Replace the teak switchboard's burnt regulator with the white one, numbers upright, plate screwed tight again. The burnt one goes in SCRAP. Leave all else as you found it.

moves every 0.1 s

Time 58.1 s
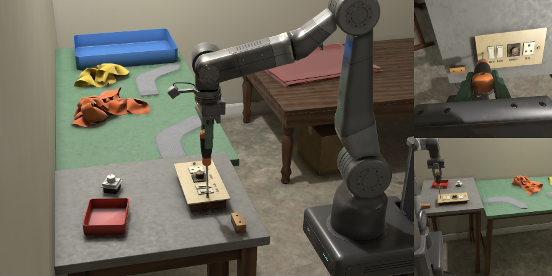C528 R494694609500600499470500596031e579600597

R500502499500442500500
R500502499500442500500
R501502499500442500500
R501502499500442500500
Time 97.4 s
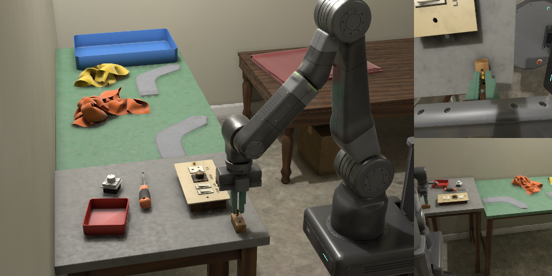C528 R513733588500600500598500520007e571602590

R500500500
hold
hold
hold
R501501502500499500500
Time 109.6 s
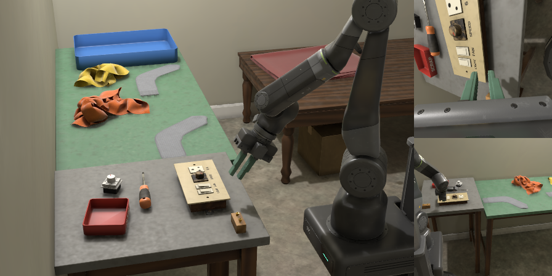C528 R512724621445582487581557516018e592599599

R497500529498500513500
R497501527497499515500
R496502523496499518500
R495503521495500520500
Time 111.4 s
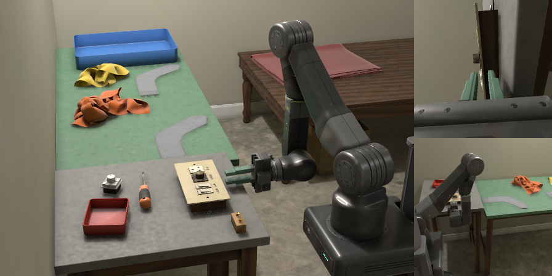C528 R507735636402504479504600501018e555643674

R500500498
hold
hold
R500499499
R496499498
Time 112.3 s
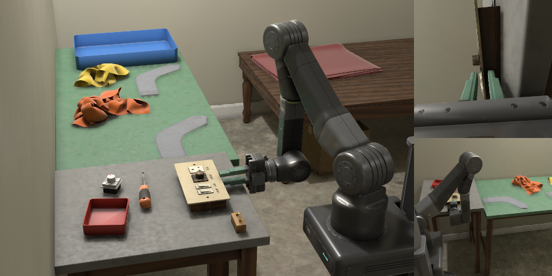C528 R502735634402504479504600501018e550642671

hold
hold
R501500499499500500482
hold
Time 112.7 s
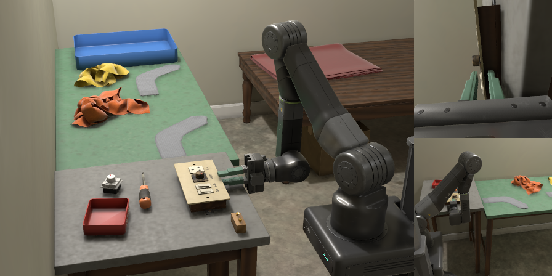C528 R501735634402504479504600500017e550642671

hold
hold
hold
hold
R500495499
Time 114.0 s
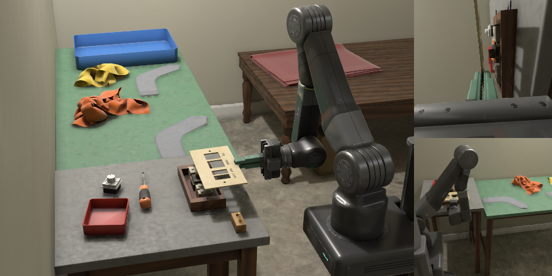C528 R515724637402503479503600500003e566630667

R539501509
R534505507
R527510505
R515520503
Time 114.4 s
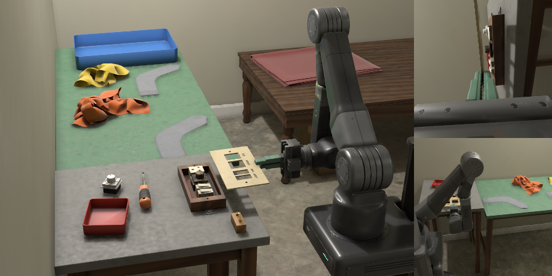C528 R529728640402503479503600500003e581633676

R504528501
R499531500
R500530498
R500521498
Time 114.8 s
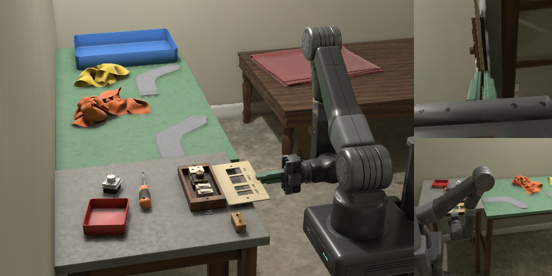C528 R530741640402503479503600500003e580651689

R500511499
R500505499
hold
hold
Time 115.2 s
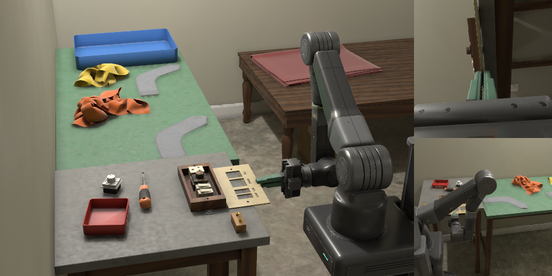C528 R530743640402502479502600500003e579656692

hold
R500500499500500499514
hold
hold
hold
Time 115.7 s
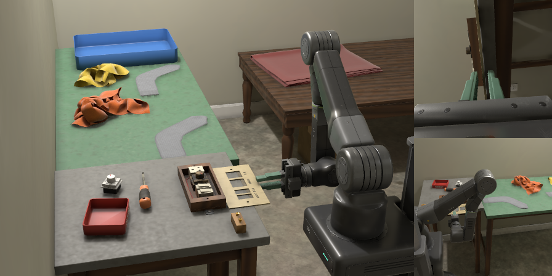C528 R530743640402503479503600500017e580655692

R504499501
R513499503
R517494503
R514486502500500498500
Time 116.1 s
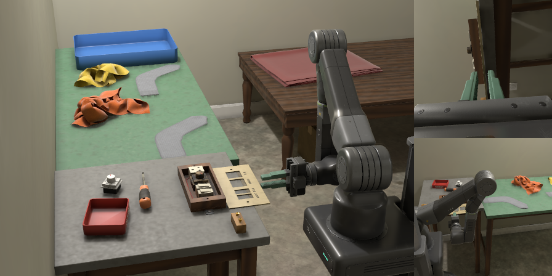C528 R535742641402503479503600500017e586653691

R508481501501500493500
R502480500504500486500
R499480499505500482500
R498481498505500480500
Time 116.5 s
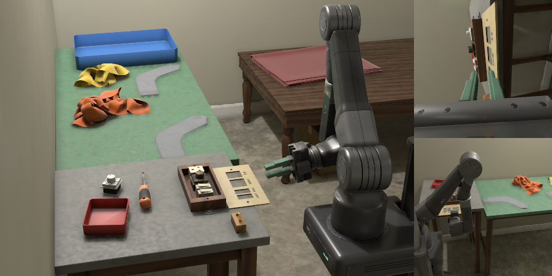C528 R536733642405522479522598504017e588627670

R499483499505500479500
R499483498506499479500
R499481499506499479500
R499481499506500478540
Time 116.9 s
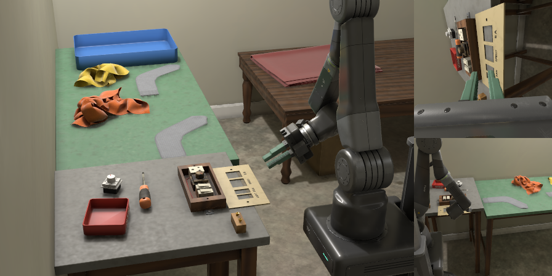C528 R536725641417553481552585511017e588603627

R488487498505501479500
R474495496505501481500
R466500494504500482500
R464501493504500482500
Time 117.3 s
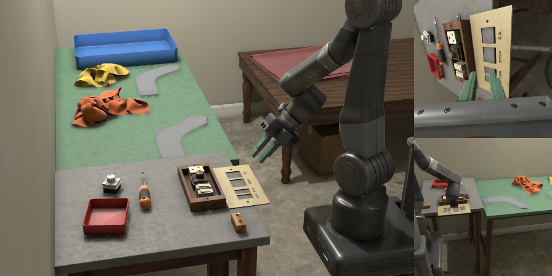C528 R527722640438577486575564516032e592599603

R463500493505501482500
R460499492505501481500
R456499491505500479500
R453499491506500476500
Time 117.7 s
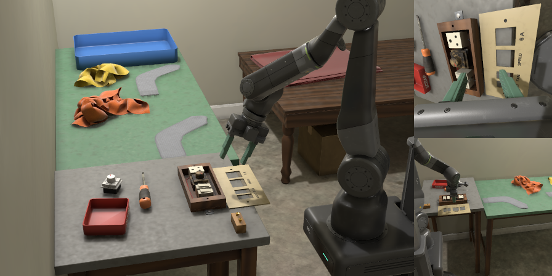C528 R509722637464593491591537520057e582600604

R453499491507501476500
R459501493506501479500
R470506495504501484500
R482507497502501490500
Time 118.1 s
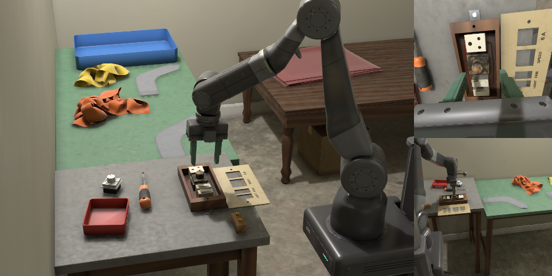C528 R490723635496600499598504521057e559606605

R492504498501500496500
R498501499
R501500499500500500500
hold
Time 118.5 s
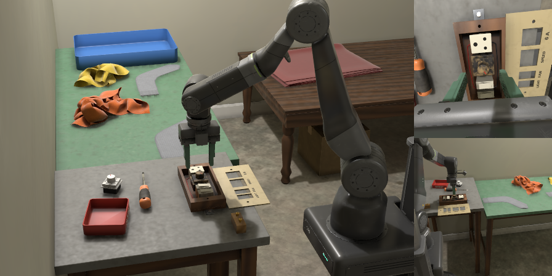C528 R488724634500600500598500521057e555608606

hold
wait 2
R502499500
R502499501
hold
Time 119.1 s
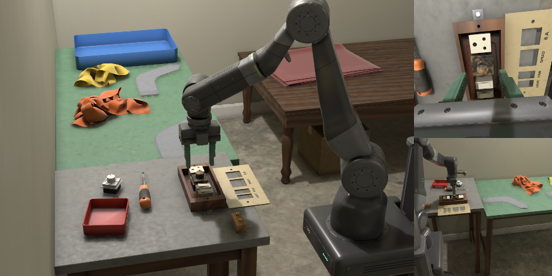C528 R488724634500600500598500521057e555608606

hold
hold
R501510499
R500520499
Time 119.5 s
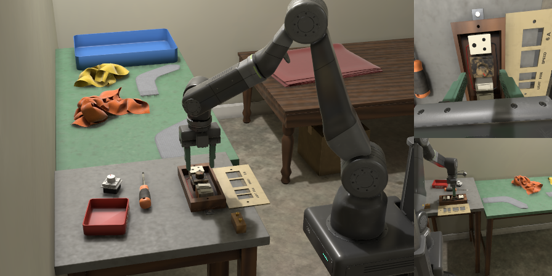C528 R488727634500600500598500521057e554608606

R500522499
R500518500
R501513500
R501508500
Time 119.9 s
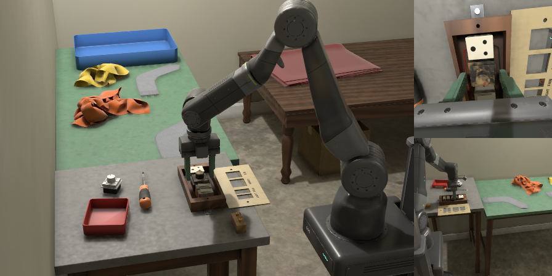C528 R488735634500600500598500521057e548611607

R501504499
hold
hold
R501499500500500500460
R501499500500500500460
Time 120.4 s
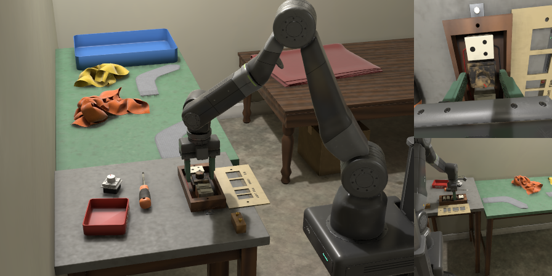C528 R488736634500600500598500521057e547611607

R501499500500500500460
R501499500500500500460
R501499500500500500490
R501499500500500500490
R501499500500500500490
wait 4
R501494500
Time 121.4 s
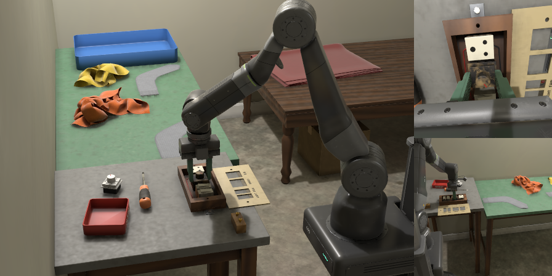C528 R488736634500600500598500521041e547611607

R501490500
R501487499
R500486499501499501500
R496476497501497502500
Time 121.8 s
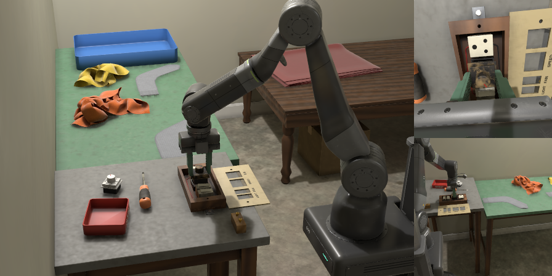C528 R488729634499600501598501522041e551609606

R489468492501493503500
R473476481503483507500
R458488471506473511500
R451494466506469513500
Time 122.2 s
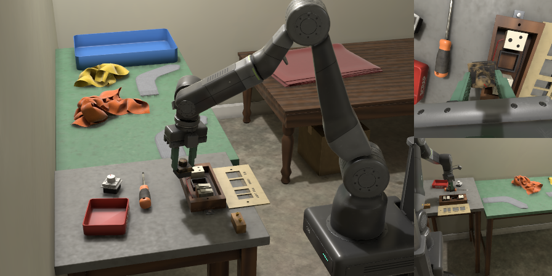C528 R473721625487599505586509551041e553608602

R450495465505469512500
R451497465504469508500
R452499464504468503500
R453500464503469498500
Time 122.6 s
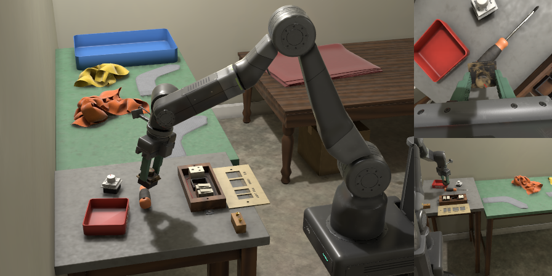C528 R451720610477597502551510585041e544612596

R455502464503470494500
R456504465503471490500
R458505467503472487500
R467510473502477489500
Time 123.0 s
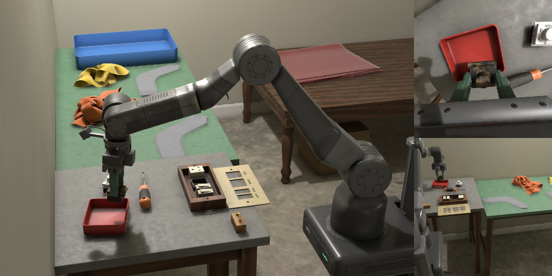C528 R431722595494600499511502599041e523628590

R477513481502484492500
R488508489501491496500
R495503496500496499500
hold
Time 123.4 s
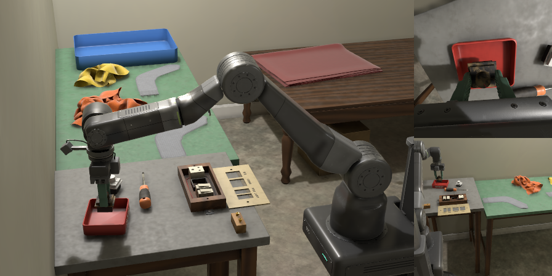C528 R426726591500600500498500600041e514638587

hold
R501500500
hold
R501501500
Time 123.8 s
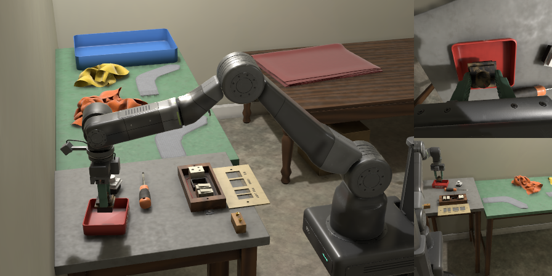C528 R426726592499600500499500600041e514638587

R501509501
R501518503
R500520503
R501517503
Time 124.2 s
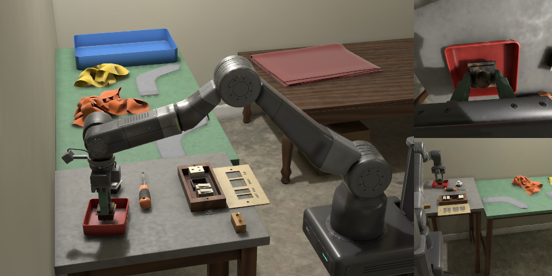C528 R426734592500600500499500600041e512640587

R501512502501500500500
R501507500
R501503499500500500500
R501500500
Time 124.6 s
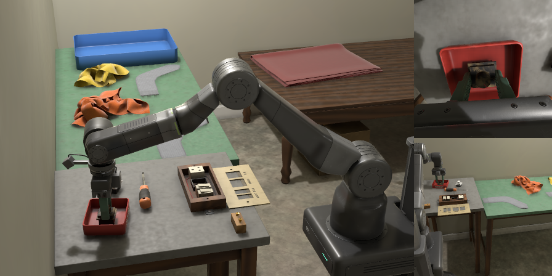C528 R426737593500600500499500600041e511641587

hold
hold
R501500500500500500521
hold
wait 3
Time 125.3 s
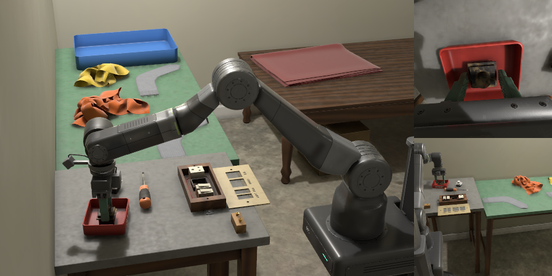C528 R426737593500600500499500600062e511642587

hold
R501492500
R501480500
R500476509500492500504
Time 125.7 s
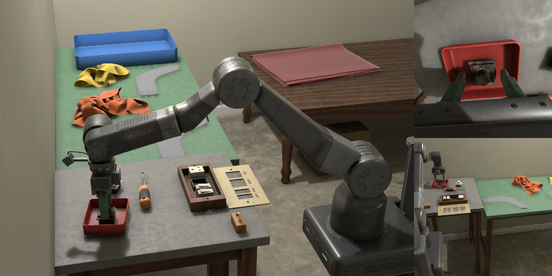C528 R426733593500600500499500600062e512640587

R498481524500478500500
R497488537500465500500
R496492544500458500500
R497495547500455500500
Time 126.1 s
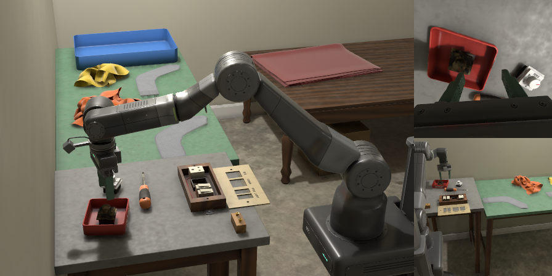C528 R425727607500600500453500588066e512639595

R496496548500454500500
R497496546501455500500
R497496544501457501500
R497496534500466501500
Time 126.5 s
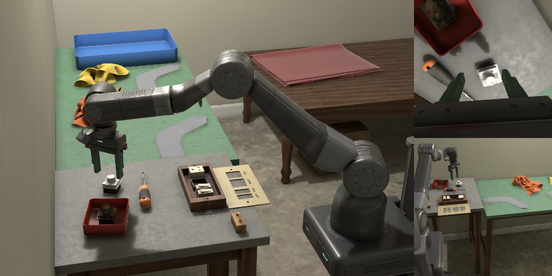C528 R423726628500600500408500538066e510642605

R499498518500482500500
R501499505501493500500
hold
R501498499500500500500
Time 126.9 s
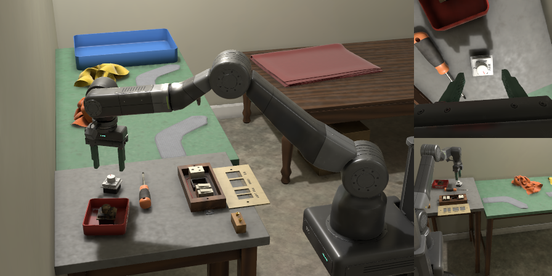C528 R423725633500600500402500522066e509643607

hold
hold
R502511499
R502521500500501500500
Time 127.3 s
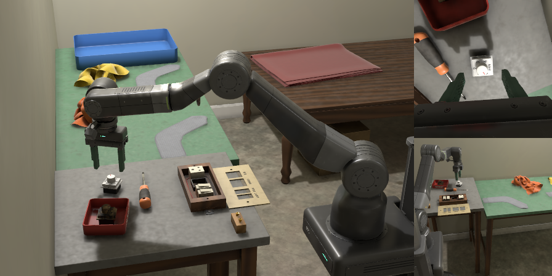C528 R423727633500600500402500522066e509644608

R502523500
R502519500
R502515499
R501510499
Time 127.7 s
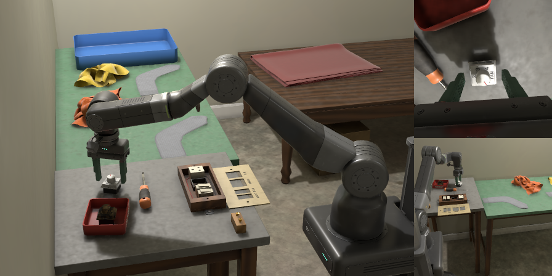C528 R423736633500600500403500523066e507647608

R501504499
hold
R501499500
R501499500500500501460
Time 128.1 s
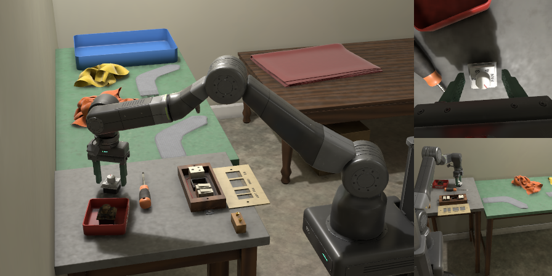C528 R423738633500600500403500523066e507647608

R501499500500500501460
R501499499500500500460
R501499499500500500460
R501499499500500500490
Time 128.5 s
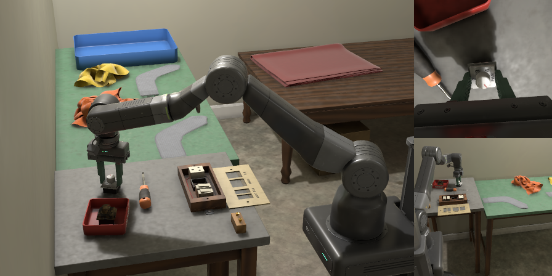C528 R423738633500600500403500523041e507647608

R501499500500500500490
R501499500500500500490
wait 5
R502479499500501500500
R504460499500503501500
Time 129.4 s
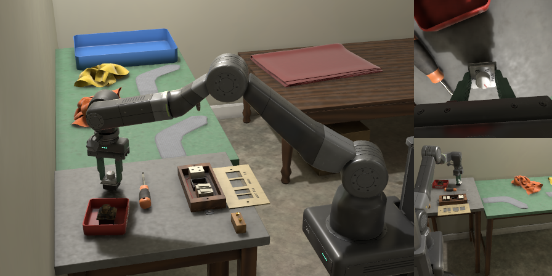C528 R423732633499600500403500524041e508646608

R511459499499513503500
R519471500497524506500
R529483501496536509500
R536491501495545511500
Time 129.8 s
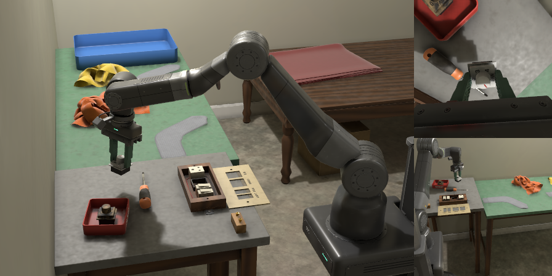C528 R433721633488599498423492563041e520631608

R539494501494548511500
R540495502494549510500
R541497503495550507500
R542498503494550504500
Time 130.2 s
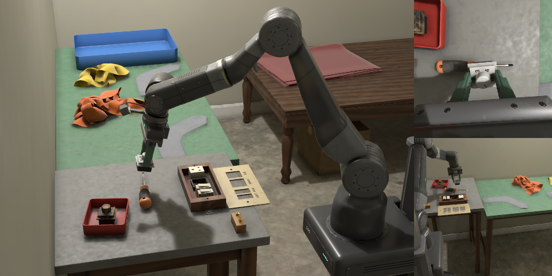C528 R451720634475597505489492599041e539616606

R542499503494550501500
R543500503493550498500
R544502502492550495500
R545503501490549493500
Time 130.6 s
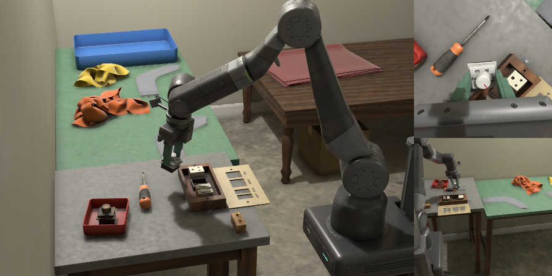C528 R470721635485598510561501579041e549610604

R545503500490549492500
R543504500490548492500
R533511499492537493500
R521517499495524495500
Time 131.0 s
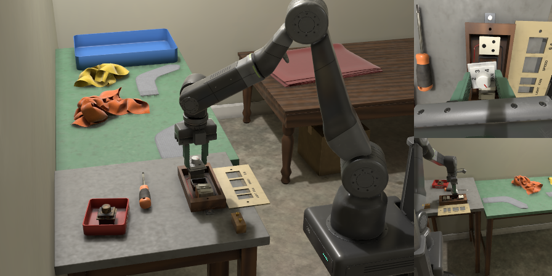C528 R486725634499600502596500528041e554608605

R511513499497513498500
R505505500499505500500
hold
hold
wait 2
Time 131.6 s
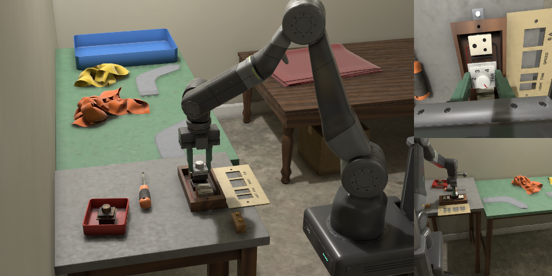C528 R488727634500600500598500521041e553608606

R501503500
R501506500
R501508500
R501508499
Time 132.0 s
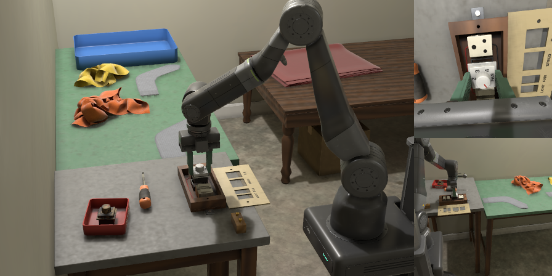C528 R488730634500600500598500521041e551609606

R501508499
R500508500
R501508500
R501508500
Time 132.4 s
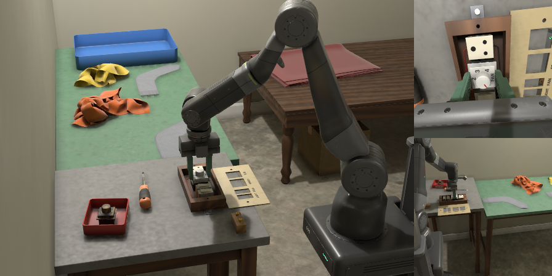C528 R488734634500600500598500521041e548611607

R501506500
R501505499
R501505499
R501507499
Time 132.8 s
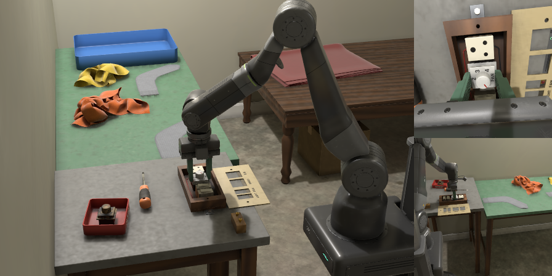C528 R488735634500600500598500521041e547611607

R501510499
R501511499
R501512499
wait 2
R501508500
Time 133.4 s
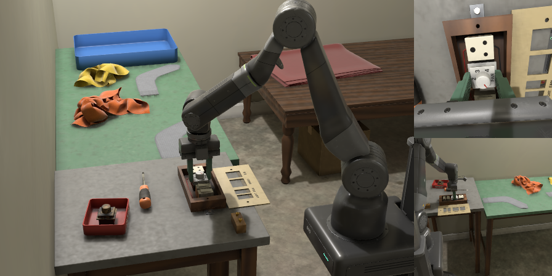C528 R488736634500600500598500521041e547611607

R501504500
R501501500
R501498499
hold
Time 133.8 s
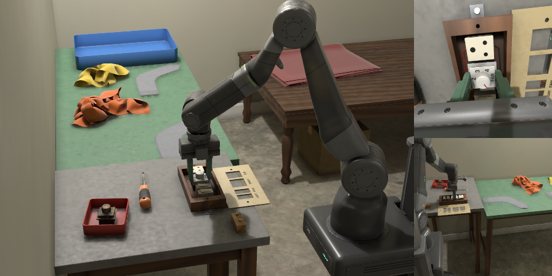C528 R488736634500600500598500521041e547611607

hold
R501499500
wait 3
R501499500500500500521
hold
hold
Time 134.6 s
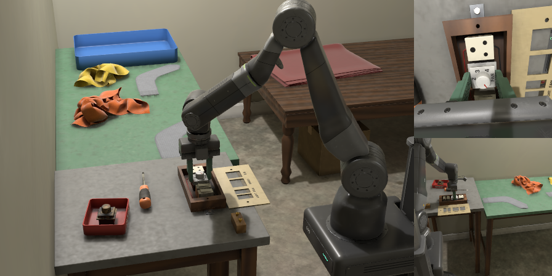C528 R488736634500600500598500521053e547611607

hold
hold
hold
R502493499
R503476499500500501500
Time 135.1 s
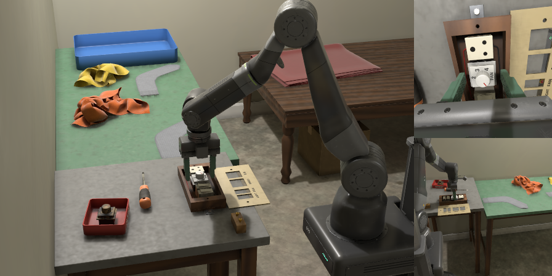C528 R488733634500600500598500521062e548611607

R510468501499500505460
R526480505497500511460
R540495508495500517460
R548503508494500522500
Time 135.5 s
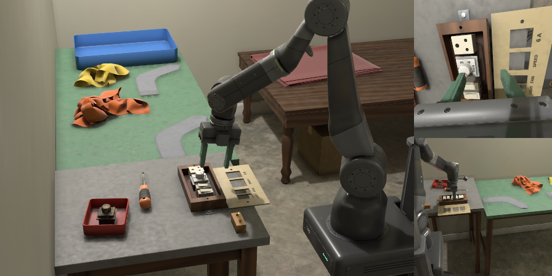C528 R501726636479598495596521520051e566604606

R550506508495500523500
R547507508495500520477
R543506508495499518500
R538505507496499517500
